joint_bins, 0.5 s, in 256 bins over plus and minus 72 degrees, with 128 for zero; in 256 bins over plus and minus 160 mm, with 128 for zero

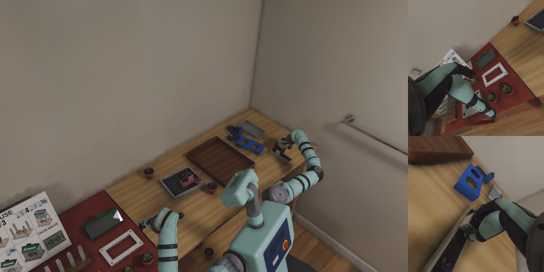R joints 141 143 -115 73 126 -79 -11, 320 -735 50, 0 0 -100, 98 -20 0, 31, tips 13 17 105, 17 61 106, 3 60 106. L joints 40 113 33 110 151 -121 81, 412 339 315, 0 0 -100, -100 0 0, 81, tips 13 10 103, 18 -89 104, 3 -90 105. Torso joints 105. Base. Camera -211 910 1500, 44 -64 -63, -81 -58 3

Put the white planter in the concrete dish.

128 128 128 128 128 128 128 39 129 143 124 128 119 125 129 125 126 128 128 128 128 128 128 128 255 128 128 128 128 128 128 128 128 128 128 128 128 128
